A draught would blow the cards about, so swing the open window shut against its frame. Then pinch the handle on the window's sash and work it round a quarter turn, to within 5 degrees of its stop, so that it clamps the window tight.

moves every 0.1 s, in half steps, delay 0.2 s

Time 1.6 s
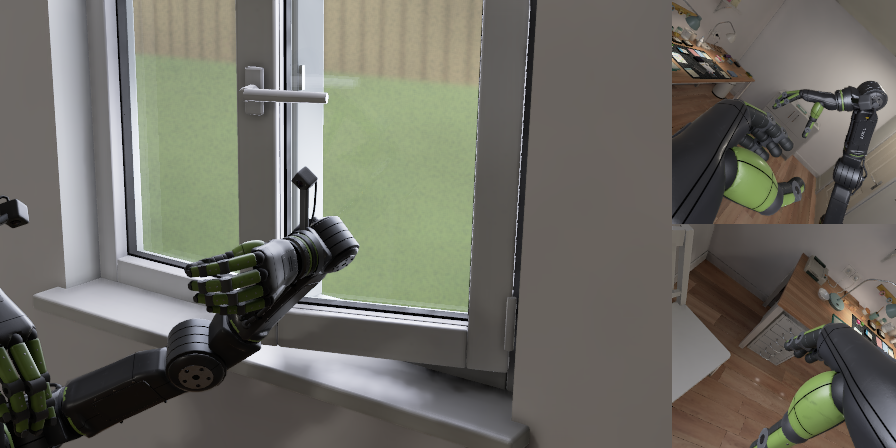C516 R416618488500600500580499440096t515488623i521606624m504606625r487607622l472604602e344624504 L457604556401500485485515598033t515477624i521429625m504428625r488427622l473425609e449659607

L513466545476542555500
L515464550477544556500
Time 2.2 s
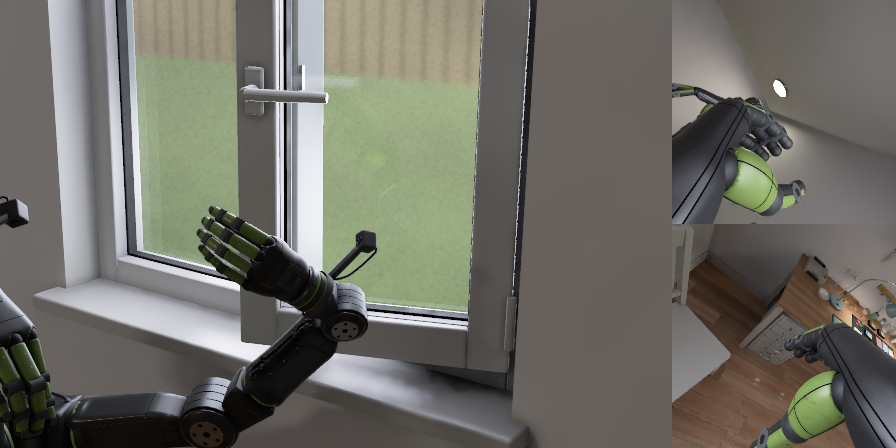C516 R416618488500600500580499440096t515488623i521606624m504606625r487607622l472604602e344624504 L465589577429443541516544588035t515478625i521428625m504428625r488427622l473425609e454681602

L524456559476548553500e494550469
L523456561476548553500
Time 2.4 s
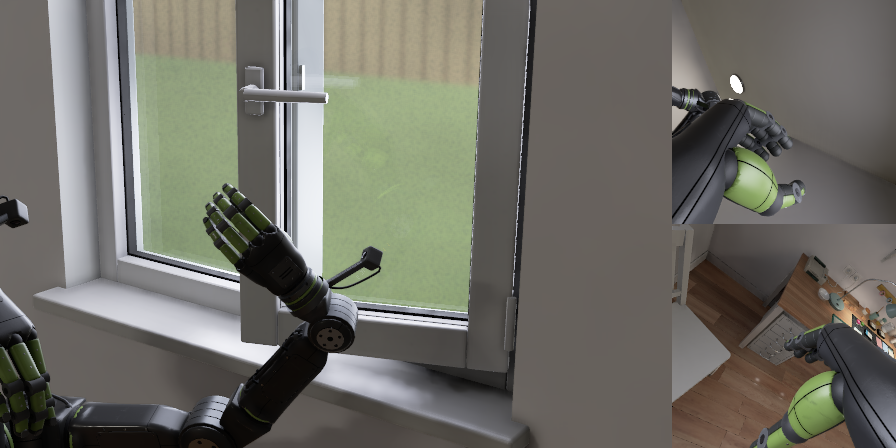C516 R416618488500600500580499440096t515488623i521606624m504606625r487607622l472604602e344624504 L468585582445437554520553583035t515478625i521428625m504428625r488427622l473425609e454687598

L521456562475546550500
L522454564474548550500
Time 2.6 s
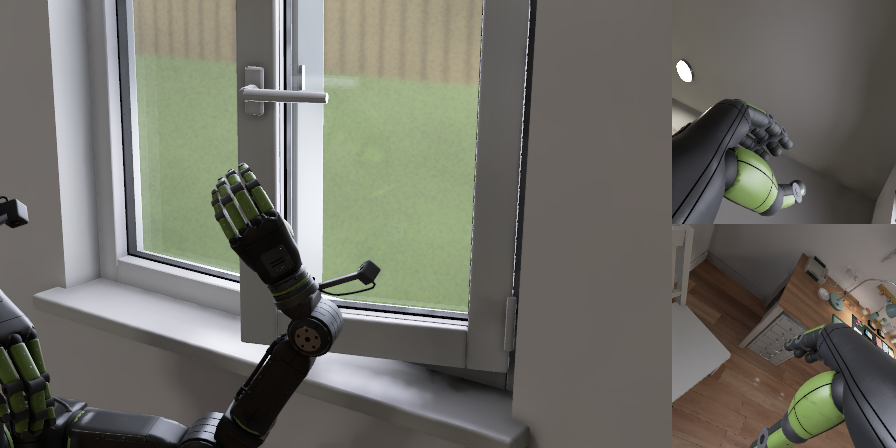C516 R416618488500600500580499440096t515488623i521606624m504606625r487607622l472604602e344624504 L474580591475434570522567571035t515478625i521428625m504428625r488427622l473425609e453691595

L523452565474548550500
L522452563475548546500
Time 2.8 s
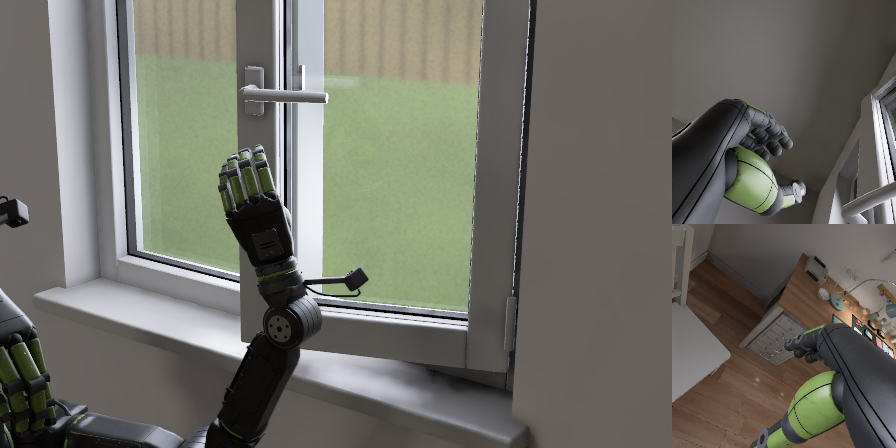C516 R416618488500600500580499440096t515488623i521606624m504606625r487607622l472604602e344624504 L477577597494437578521575563035t515478625i521428625m504428625r488427622l473425609e451692588

L522454563478544540500
L519458556483540534500
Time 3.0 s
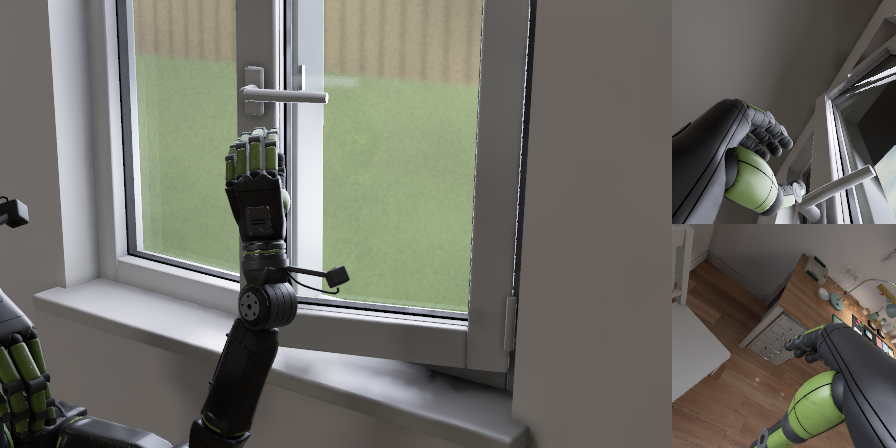C516 R416618488500600500580499440096t515488623i521606624m504606625r487607622l472604602e344624504 L481573604518446582518584551035t515478625i521428625m504428625r488427622l473425609e446688578

L513464550486534527500
L510472537489526519500
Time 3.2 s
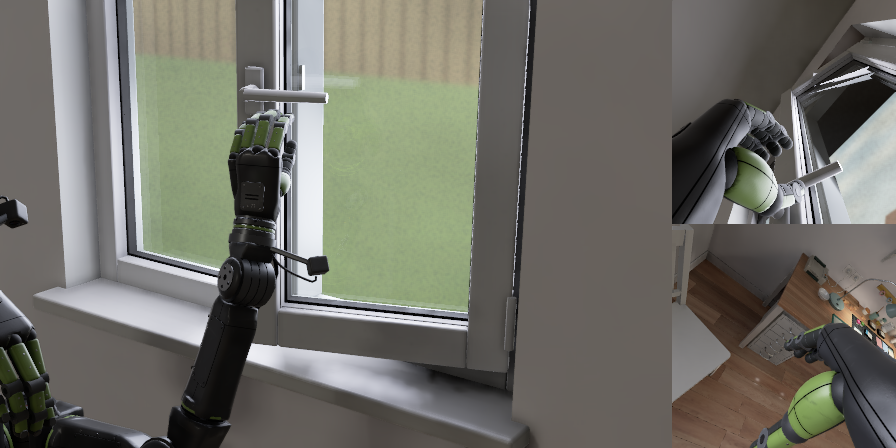C516 R416618488500600500580499440096t515488623i521606624m504606625r487607622l472604602e344624504 L485569611537455581514589543035t515478625i521428625m504428625r488427622l473425609e440680571

L506478525494516513500
L501486512498508505500
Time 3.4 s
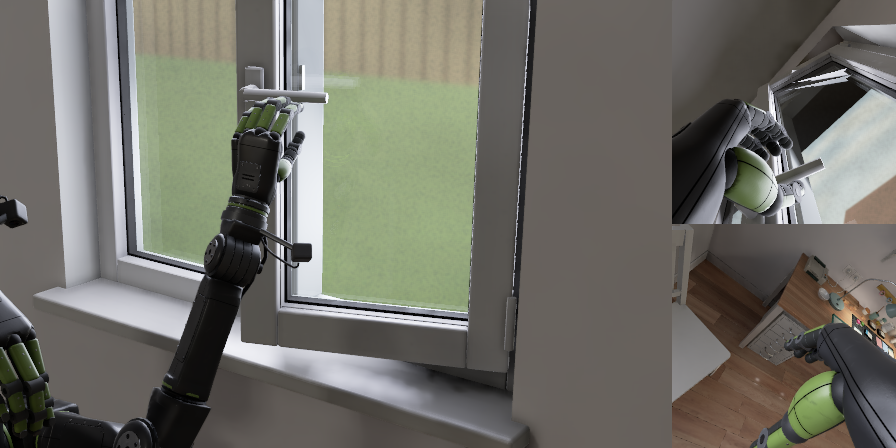C516 R416618488501600500580499440096t515488623i521606624m504606625r487607622l472604602e344624504 L487567615549462579511592538035t515478625i521428625m504428625r488427622l473425609e434672567

L498492505499504502500
hold
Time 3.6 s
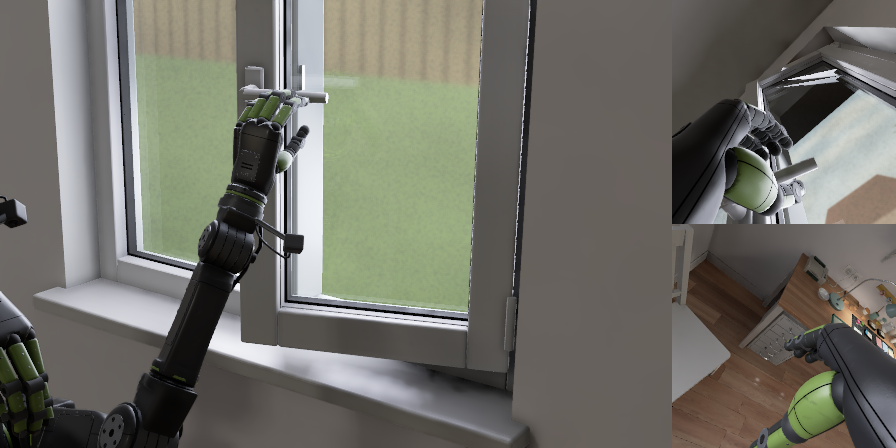C516 R416618488501600500580499440096t515488623i521606624m504606625r487607622l472604602e344624504 L488566616553464577510593536035t515478625i521428625m504428625r488427622l473425609e432669566

hold
hold
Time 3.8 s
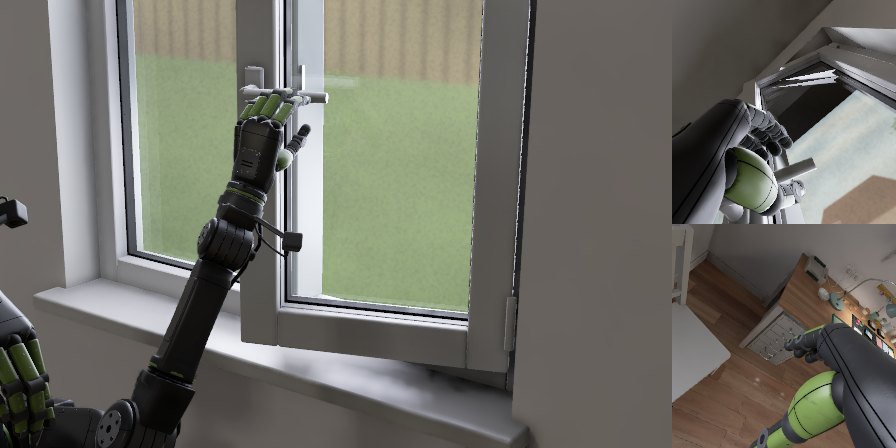C516 R416618488500600500580499440096t515488623i521606624m504606625r487607622l472604602e344624504 L489566616553464577510593536035t515478625i521428625m504428625r488427622l473425609e432668565

hold
R496498500
L492496503
hold
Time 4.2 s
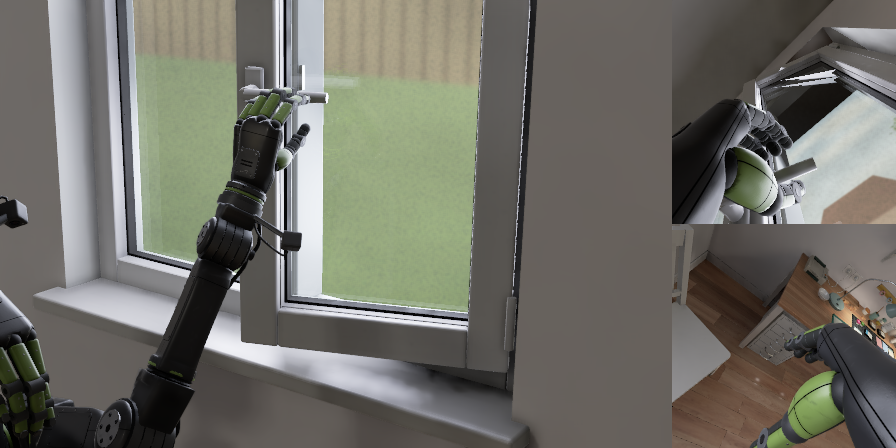C516 R416618488501600500580499440096t515488623i521606624m504606625r487607622l472604602e344624504 L488565616553464577510593536035t515478625i521428625m504428625r488427622l473425609e432668565

L493496501
hold
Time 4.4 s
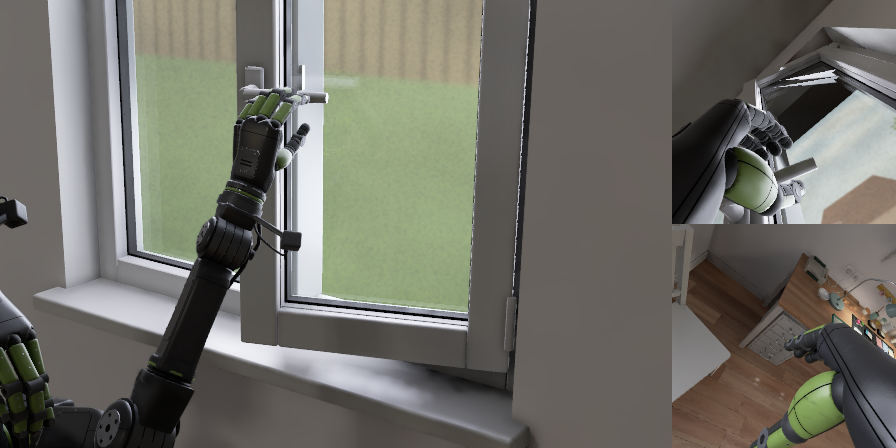C516 R416618488501600500580499440096t515488623i521606624m504606625r487607622l472604602e344624504 L488565616553464577510593536035t515478625i521428625m504428625r488427622l473425609e431668565

hold
L498498504
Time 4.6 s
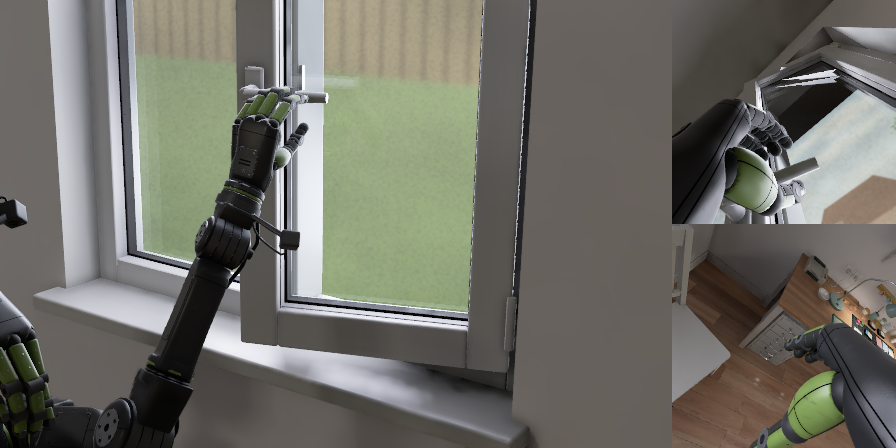C516 R416618488501600500580499440096t515488623i521606624m504606625r487607622l472604602e344624504 L488565616553464577510593536035t515478625i521428625m504428625r488427622l473425609e431668565

L508502512497498501500
L517508521
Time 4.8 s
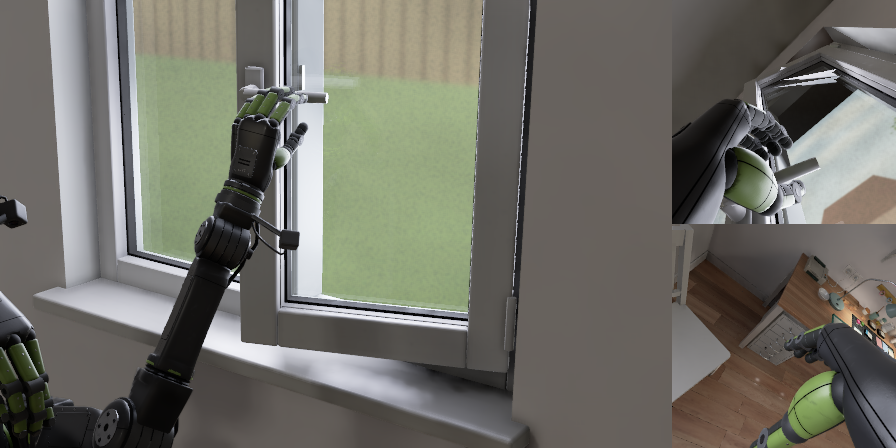C516 R416618488501600500580499440096t515488623i521606624m504606625r487607622l472604602e344624504 L488565617553464577510593536035t515478625i521428625m504428625r488427622l473425609e431668565

L513506525496500500500
L505500524496504500500
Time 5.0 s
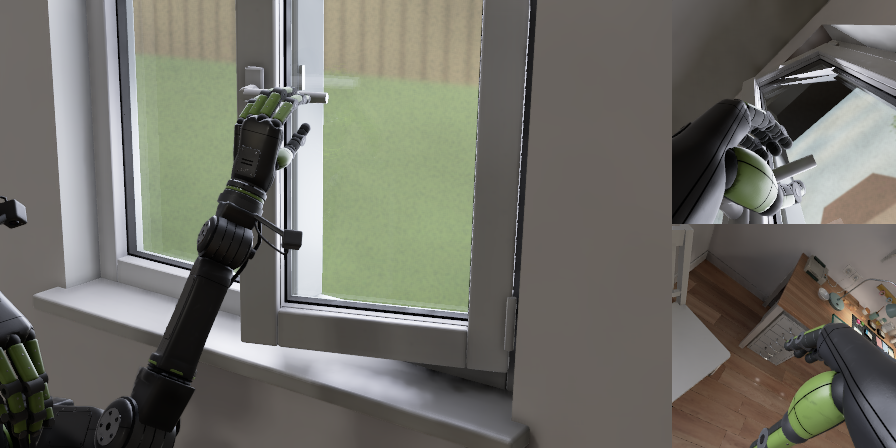C516 R416618488501600500580499440096t515488623i521606624m504606625r487607622l472604602e344624504 L490567619553466578509593535035t515478625i521428625m504428625r488427622l473425609e433668567

L498496525496508500500
L496496533493510501500r500501500
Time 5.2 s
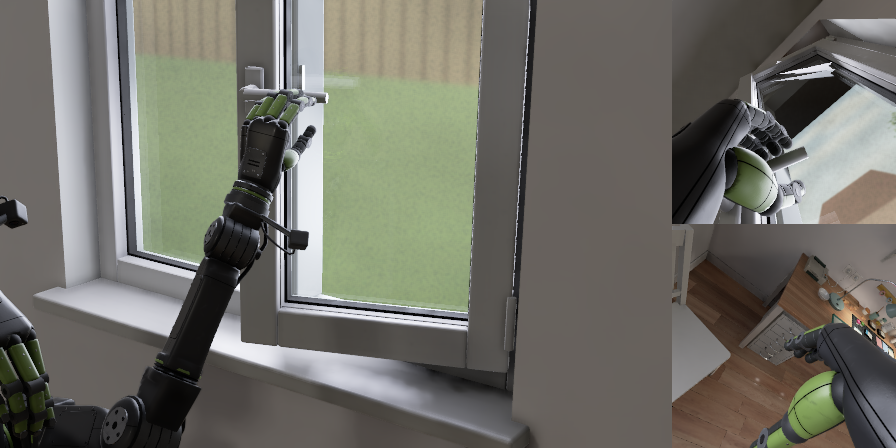C516 R416618488500600500580499440096t515488623i521606624m504606625r487607622l472604602e344624504 L491567621554467578510594534035t515478625i521428625m504428625r488427622l473425609e433667567

L499498541493512501500
L501498547493512501500r500502500
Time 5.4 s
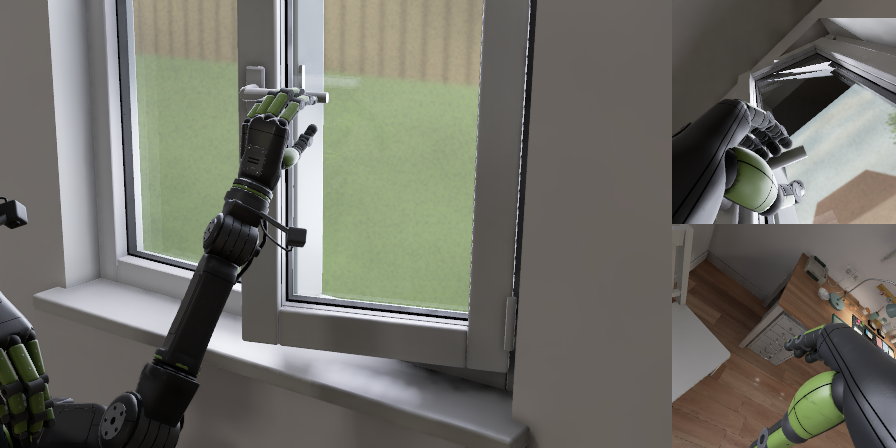C516 R416618487501600500580499440096t515488623i521606624m504606625r487607622l472604602e344624504 L491566623557468576511594532035t515478625i521428625m504428625r488426622l473425609e432665567

L503498547493512501500m500501500
L504498545495512502500e500474515
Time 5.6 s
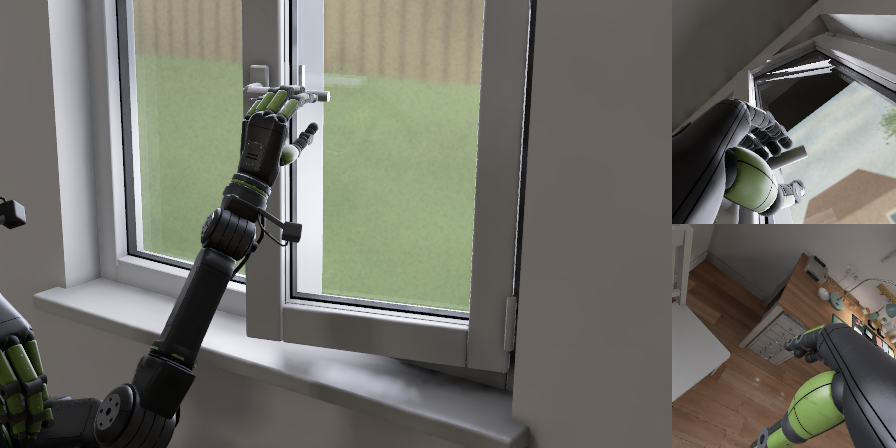C516 R416618487501600500580499440096t515488623i521606624m504606625r487607622l472604602e344624504 L491566628561471574512595528035t515478625i521428625m504427625r488426622l473425609e431662568

L505498544495512502500e502480516
L505500542493512501500r500502499e503480517
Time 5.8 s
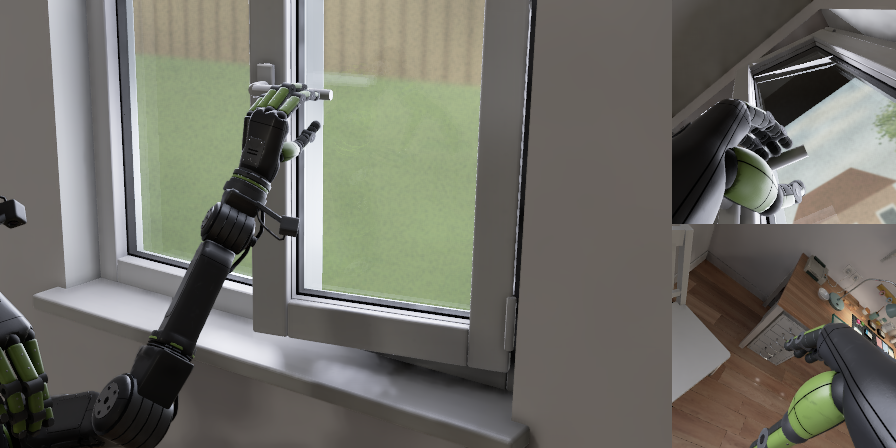C516 R416618488501600500580499440096t515488623i521606624m504606625r487607622l472604602e344624504 L492566632563472572512596527035t515478625i521428625m504428625r488427622l473425609e431660569

L507498538495512502500m499502500e503478519
L507498534495510502500r500503499e503482517
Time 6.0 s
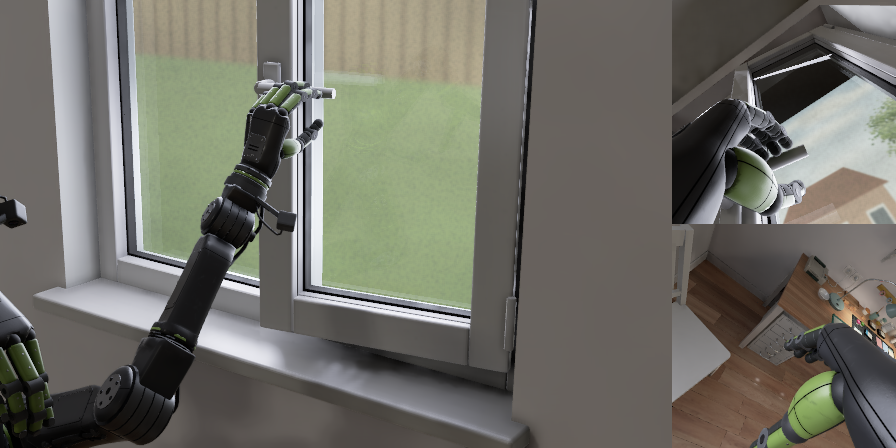C516 R416618488501600500580499440096t515488623i521606624m504606625r487607622l472604602e344624504 L493566636567474570513596524035t515478625i521428625m504427625r488427622l473425609e431657571

L505498528495508502500e502484516
L505498524495508502500e501484513
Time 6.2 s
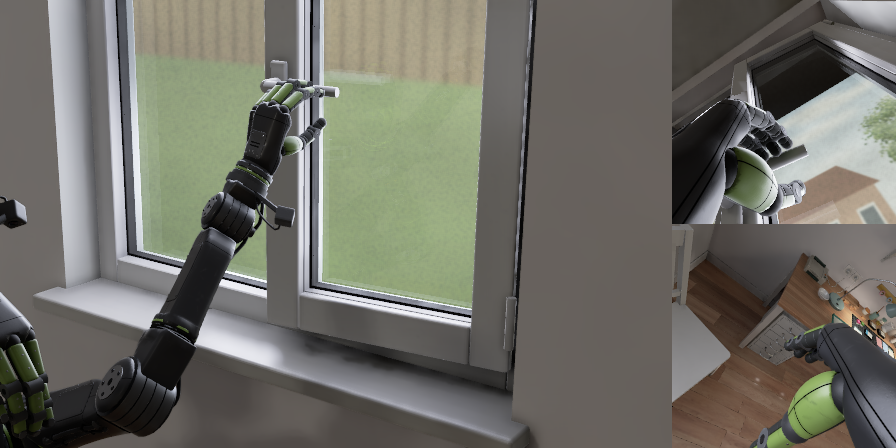C516 R416618488501600500580499440096t515488623i521606624m504606625r487607622l472604602e344624504 L494566639570475567513597522035t515478625i521428625m503428625r488428621l473425609e431655573

L504498520495508502500r500499500e500488511
L503496519495506502500m501500500
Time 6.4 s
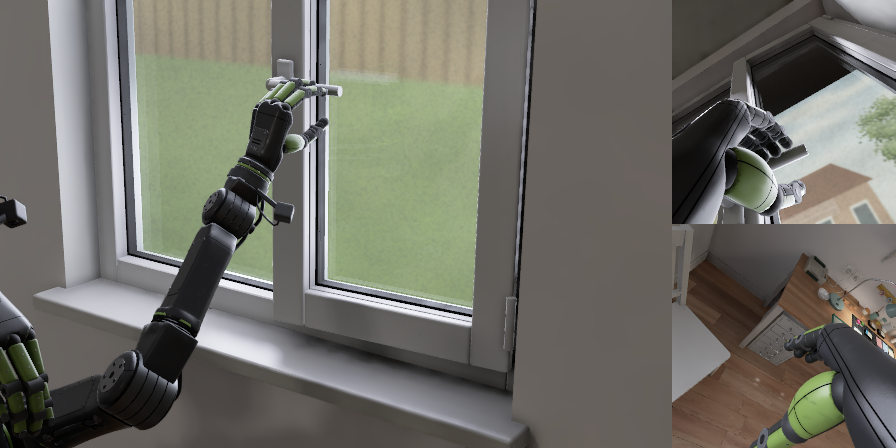C516 R416618488500600500580499440096t515488623i521606624m504606625r487607622l472604602e344624504 L495567642572477566512597520035t515478625i521428625m503429625r488429621l473425609e431654575

L502496514497504503500
L501496512497502503500
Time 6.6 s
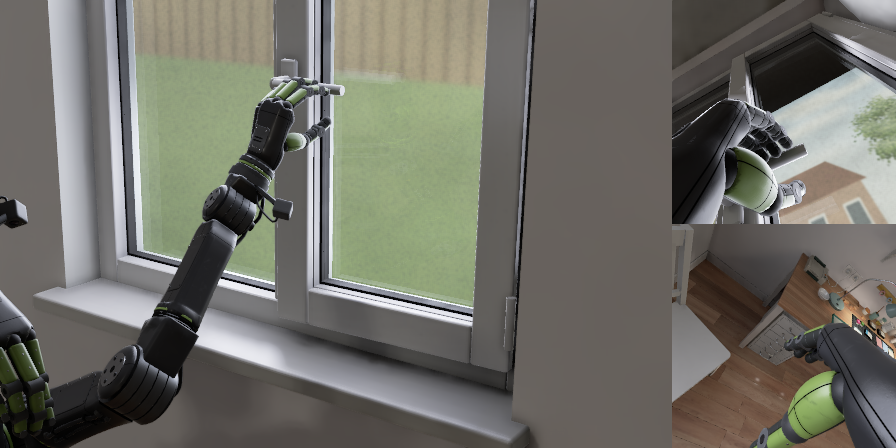C516 R416618488501600500580499440096t515488623i521606624m504606625r487607622l472604602e344624504 L496567644574480564512598517034t515478625i521428625m504429625r488428621l473425609e431652576

L500496511495502502500e498492505
L499496508e503494508
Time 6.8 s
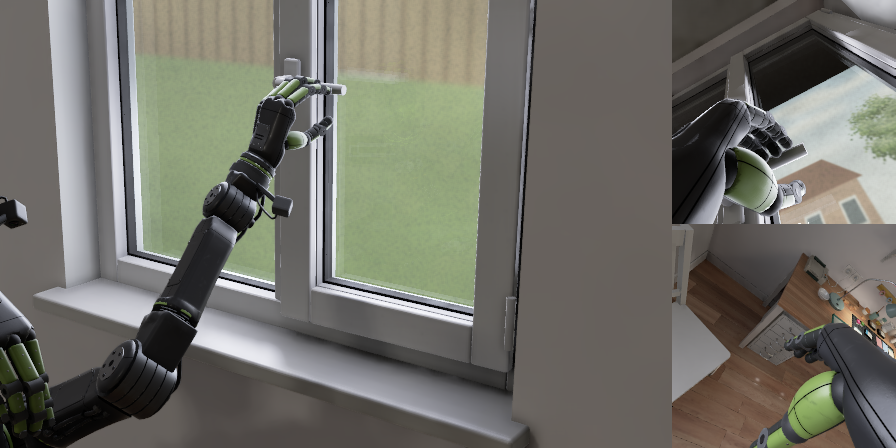C516 R416618488501600500580499440096t515488623i521606624m504606625r487607622l472604602e344624504 L496566645574481564511598516034t515478625i521428625m504429625r488428621l473425609e430651576

L500498509497502501500e504496506
L500498509m500499500e503496508
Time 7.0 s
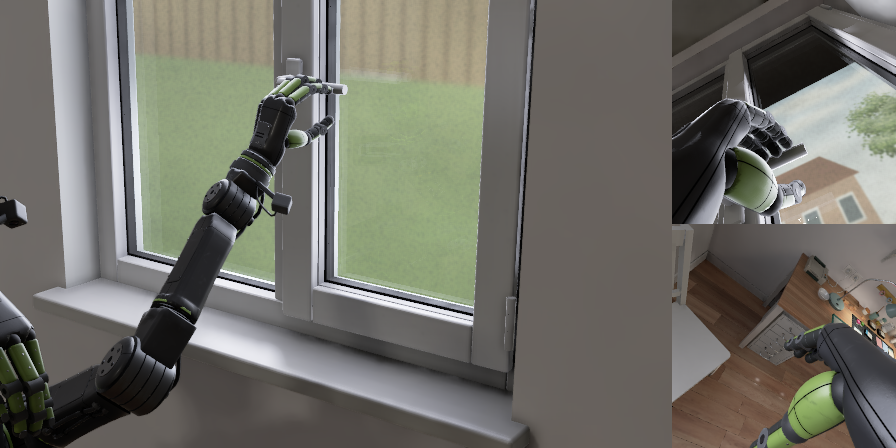C516 R416618488501600500580499440096t515488623i521606624m504606625r487607622l472604602e344624504 L497566646575482564511598515034t515478625i521428625m504429625r488428621l473425609e431650577

L500498511499504502500m500499501r500500501e505500509
L500498511e507502510
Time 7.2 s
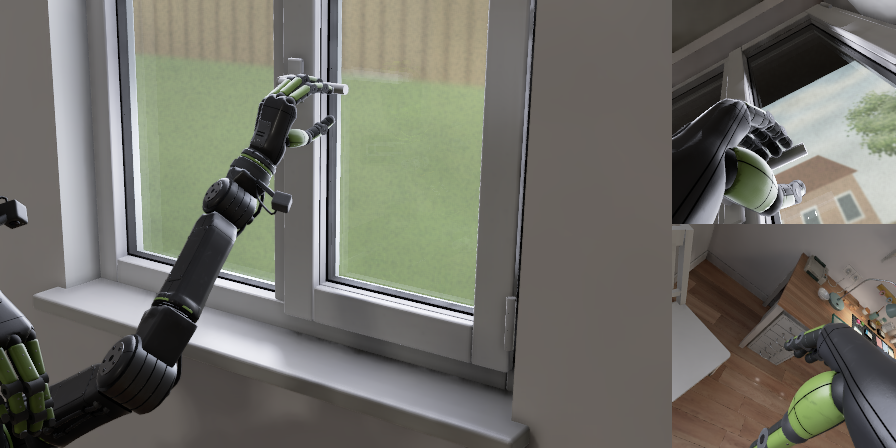C516 R416618487501600500580499440096t515488623i521606624m504606625r487607622l472604602e344624504 L497566646575483563511598514034t515478625i521428625m504429625r488428621l473425609e431650577

Lm500498501r500499501
hold
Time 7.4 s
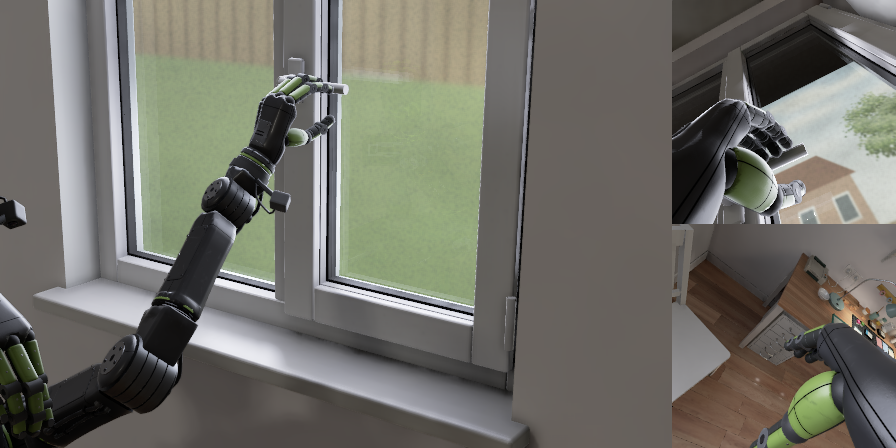C516 R416618487501600500580499440096t515488623i521606624m504606625r487607622l472604602e344625504 L497566646576483562510598514035t515478625i521428625m504429625r488428621l473425609e431650578

hold
L498492504498498499500m499498501r499499500
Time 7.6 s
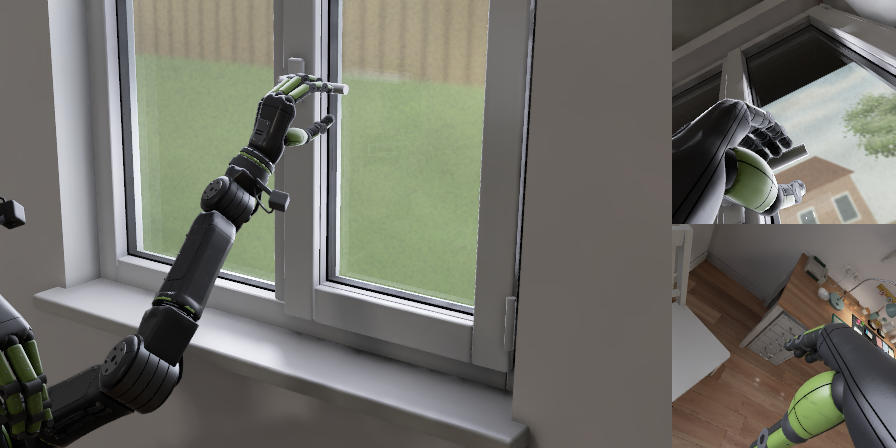C516 R416618487501600500580499440096t515488623i521606624m504606625r487607622l472604602e344625505 L497566646576483562510598514035t515478625i521428625m504429625r488427622l473425609e432650578

L496482498498496499500
L497472501e496484509
L498466505m500500499r500501500e498480519
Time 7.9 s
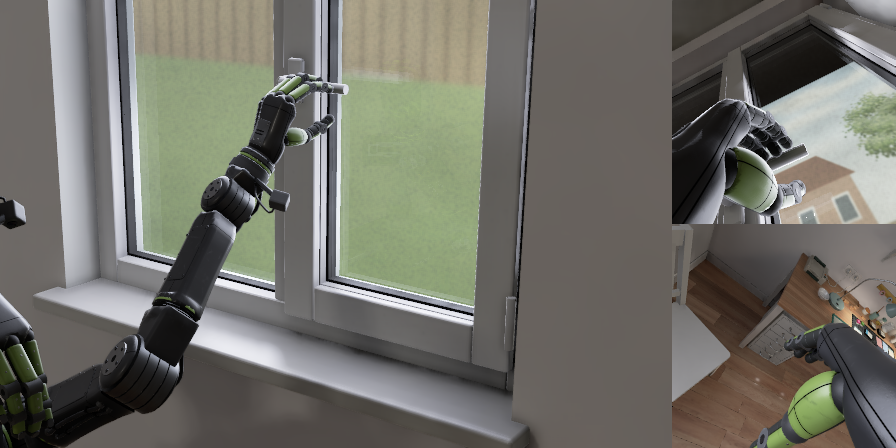C516 R416618488501600500580499440096t515488623i521606624m504606625r487607622l472604602e344625505 L497565646575483564510598514035t515478625i521428625m504427626r487427622l473425609e431649579

L501474512m500501499
L504486511500500500500
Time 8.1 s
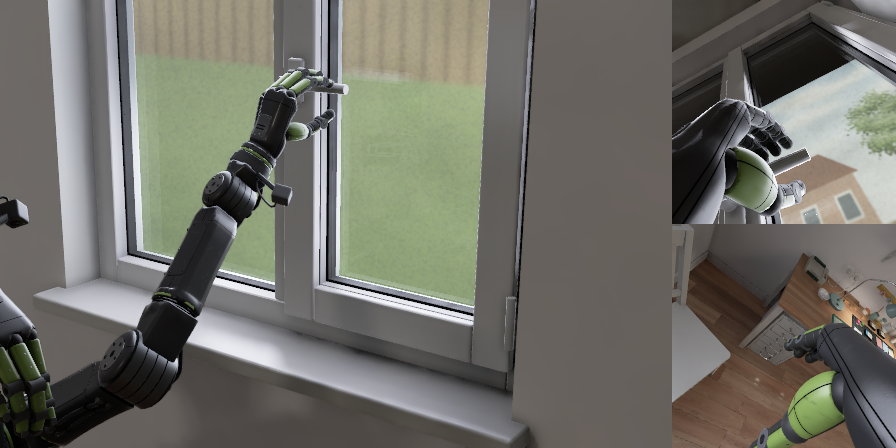C516 R416618488500600500580499440096t515488623i521606624m504606625r487607622l472604602e344624504 L497562647575483564510599514035t515478625i521428625m504427626r487427622l473425609e431647581

L503494508
hold
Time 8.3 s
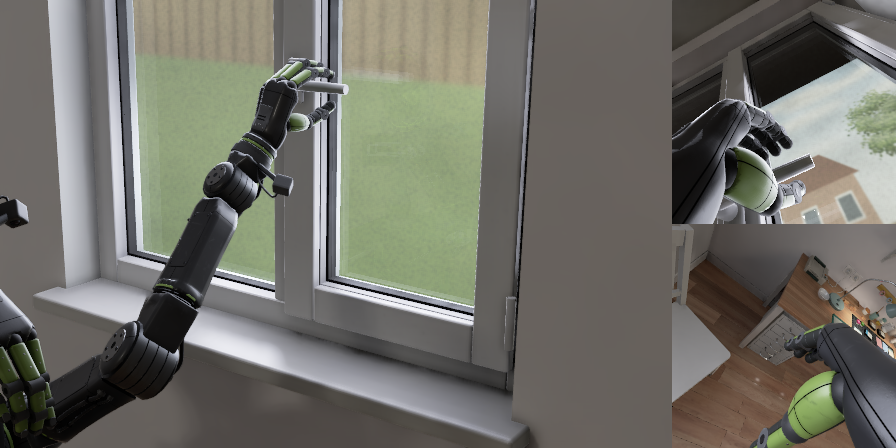C516 R416618488501600500580499440096t515488623i521606624m504606625r487607622l472604602e344624504 L498560648575483564510599514035t515478625i521428625m504428625r487428622l473425609e431646583

hold
hold
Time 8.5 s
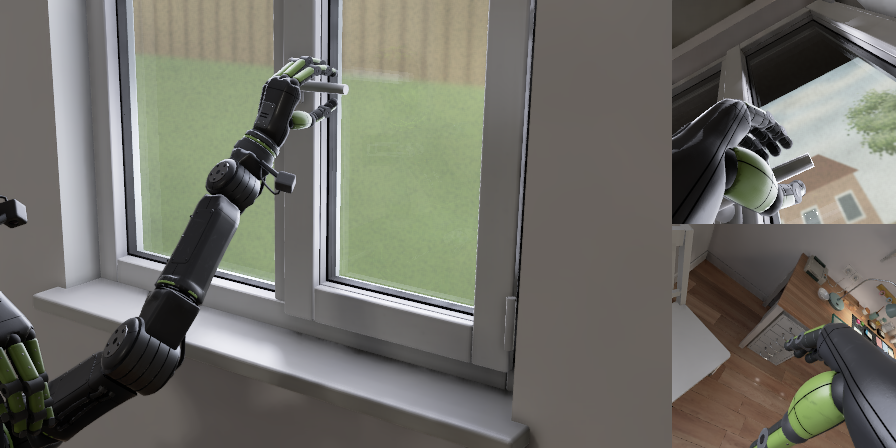C516 R416618488501600500580499440096t515488623i521606624m504606625r487607622l472604602e344624504 L499560649575484564510599514035t515478625i521428625m504428625r487428622l473425609e431646583

hold
hold
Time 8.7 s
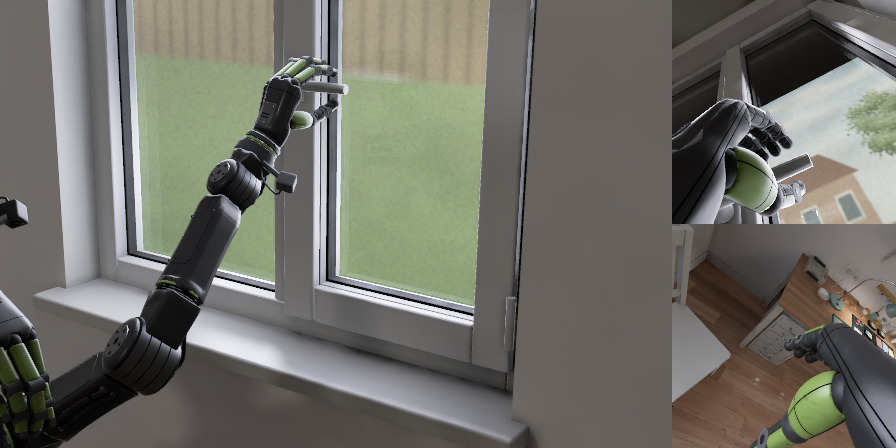C516 R416618488500600500580499440096t515488623i521606624m504606625r487607622l472604602e344624504 L498560649575483564510599514035t515478625i521428625m504428625r487428622l473425609e431646583

hold
L496496498
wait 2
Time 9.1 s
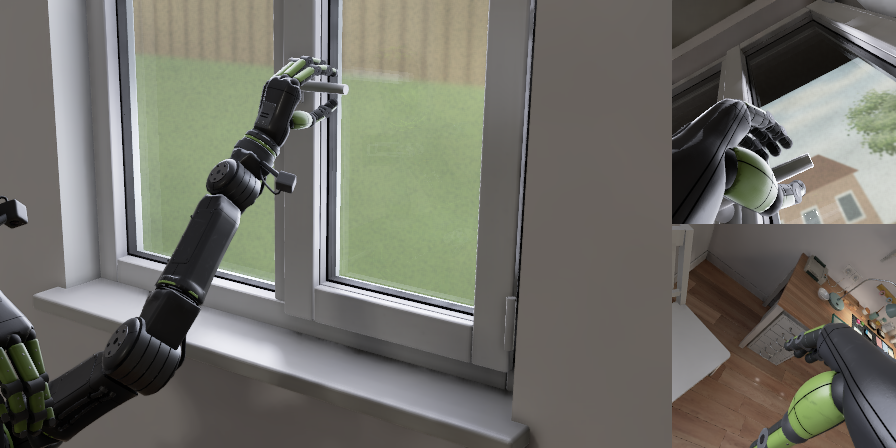C516 R416618488501600500580499440096t515488623i521606624m504606625r487607622l472604602e344624504 L498560649575483564510599514035t515478625i521428625m504428625r487428622l473425609e431646583

hold
L496498500t500494500i500504500m500505500r500505500l500504500
L497498501
L498498504t500494500i500504500m500505500r500505500l500504500
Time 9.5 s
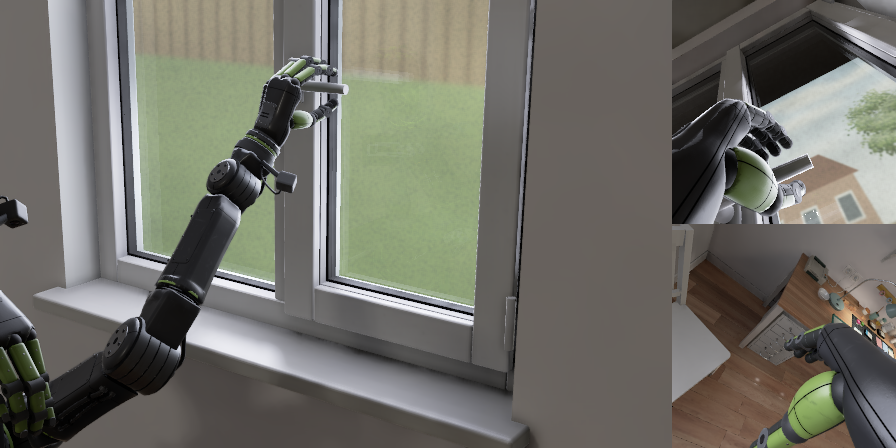C516 R416618488500600500580499440096t515488623i521606624m504606625r487607622l472604602e344624504 L498560649575483564510599514035t515478625i521428625m504428625r487428622l473425609e431646583

L498496504t500495500i500504500m500505500r500505500l500505500
Lt500495500i500504500m500505500r500505500l500505500
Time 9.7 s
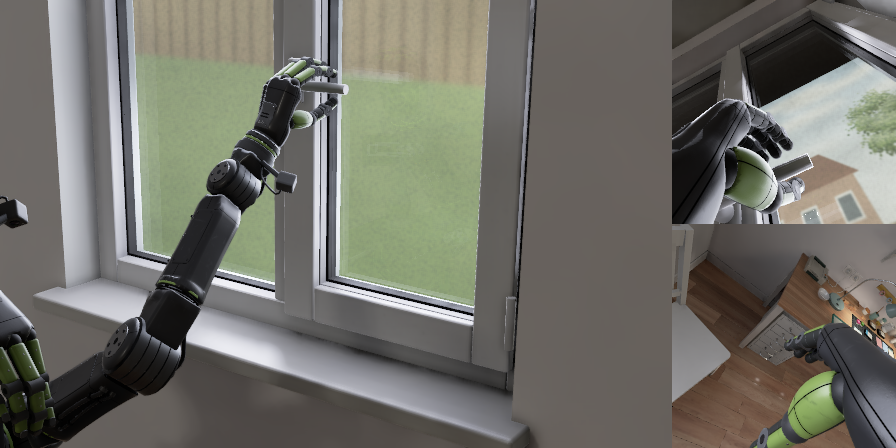C516 R416618488500600500580499440096t515488623i521606624m504606625r487607622l472604602e344624504 L499560649575483564510599514026t515473625i521431625m504432625r487432622l473429609e432646583

Lt500500499i500504500m500505500r500506500l500505500
Lt500501499i500504500m500505500r500506500l500505500
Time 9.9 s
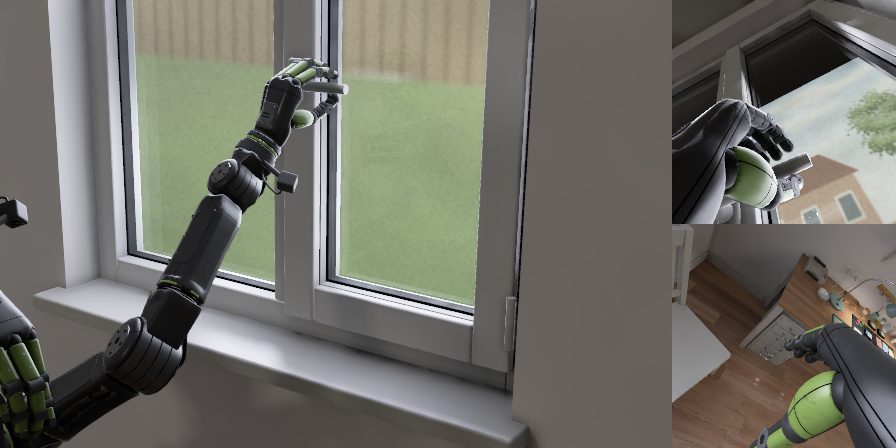C516 R416618488500600500580499440096t515488623i521606624m504606625r487607622l472604602e344624504 L499560649575483564510599514021t515471625i521434625m504435625r487435622l473432609e432646584

Li500504500m500505500r500506500l500505500
Li500505500m500505500r500506500l500505500
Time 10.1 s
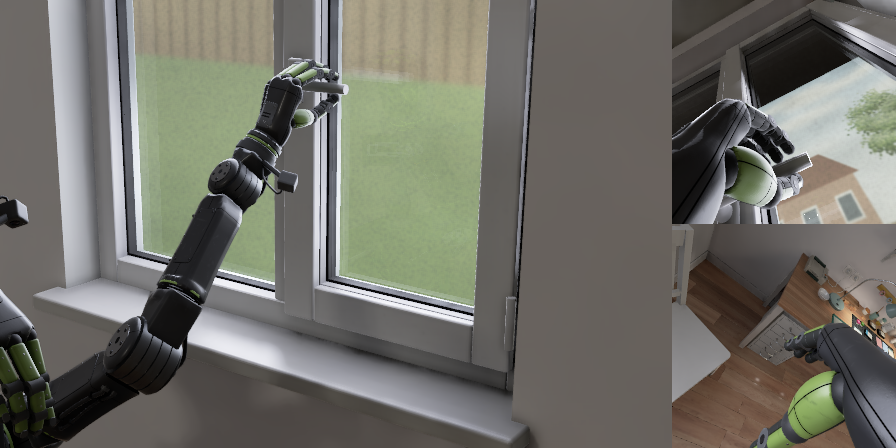C516 R416618488500600500580499440096t515488623i521606624m504606625r487607622l472604602e344624504 L499560649575484564510599514019t515471624i521436625m504438625r487439622l473435609e432646584

Li500505500m500501500r501500499l500505500
Li500505500l500505500
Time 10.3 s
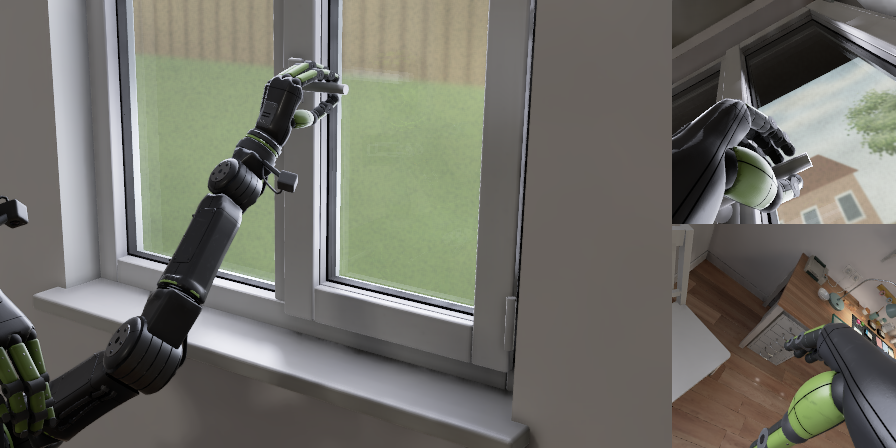C516 R416618488500600500580499440096t515488623i521606624m504606625r487607622l472604602e344624504 L499560649575483564510599514017t515472624i521439625m504441626r487441622l472438609e432646584

L497500501i500505500l500505500
Lt501494499i500503499m501504499r500501500
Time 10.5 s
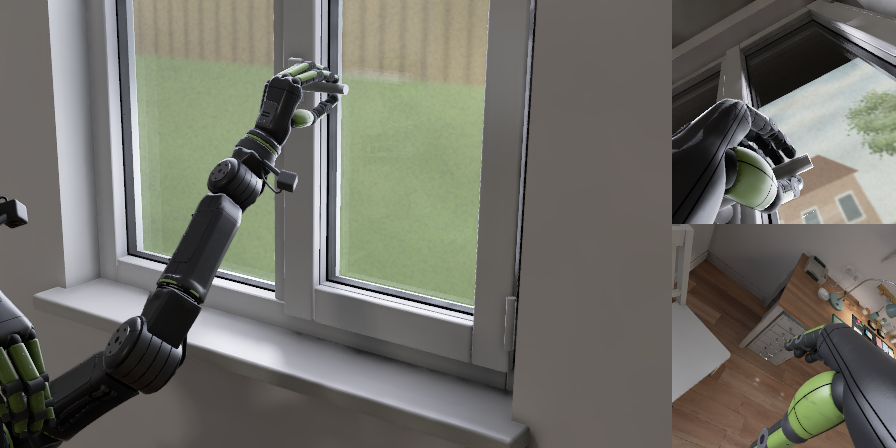C516 R416618488501600500580499440096t515488623i521606624m504606625r487607622l472604602e344624504 L499560649575483564510599514016t515472624i521442626m503441626r488441622l472442609e432645584

Lt501487497i500506497m501506498r500501500l501502499
L499500502502500501500t502481495i499509496m501507497r500502499l501502499
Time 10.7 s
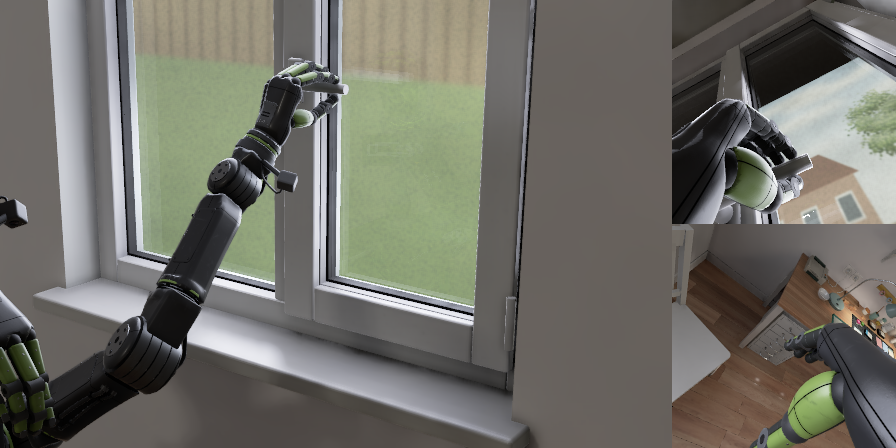C516 R416618488501600500580499440096t515488623i521606624m504606625r487607622l472604602e344624504 L499560649575483564510599514015t515472624i521442626m504441626r488441621l472444610e432646584

L500508504506500507500r500502499
L503516508511500516500t501482494i499510496m500507497
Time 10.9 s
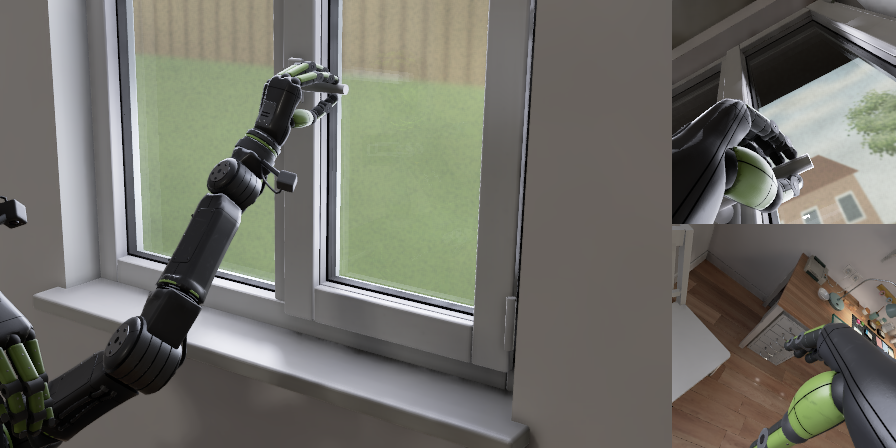C516 R416618488501600500580499440096t515488623i521606624m504606625r487607622l472604602e344624504 L499560649575483564510598514013t515471624i521443625m504442626r488441622l472444609e432646584

L503526512514500524500t501484495i499512496m500509497
L504536515518500528500t500486496i499515495m500511496
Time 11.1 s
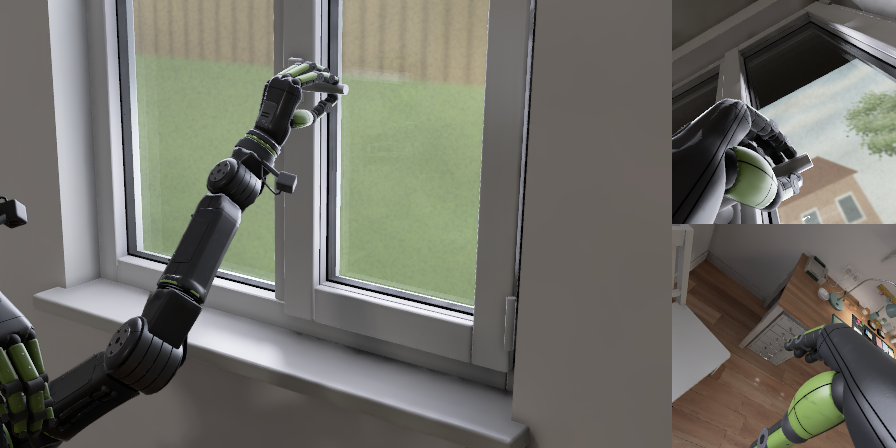C516 R416618488501600500580499440096t515488623i521606624m504606625r487607622l472604602e344624504 L499560649576484563507598517012t516468624i521441626m504441626r487441621l472443609e432645584

L501540518519498530500
L500542520520498533500e489488500
